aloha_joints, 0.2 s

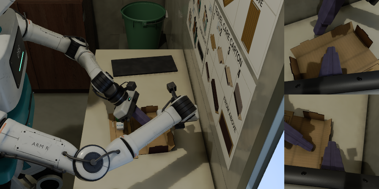R joints 63 18 -53 57 -97 76 -62, 615 -47 42, 8 58 -81, 100 -5 7, 0. L joints 52 16 -74 100 -161 72 57, 547 -47 19, 65 -27 -71, -38 -92 1, 0. Torso joints 363. Base. Camera 356 -806 853, 14 75 -65, 98 -18 1
[0.916, 0.282, -1.295, 1.750, -2.814, 1.262, 0.990, 0.00, 1.107, 0.319, -0.923, 0.997, -1.696, 1.330, -1.081, 0.00, 0.363, 0.000, 0.000, 0.000]

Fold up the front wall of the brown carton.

[0.910, 0.276, -1.301, 1.721, -2.810, 1.248, 0.985, 0.00, 1.097, 0.329, -0.922, 1.025, -1.666, 1.375, -1.045, 0.00, 0.362, 0.000, 0.000, 0.000]
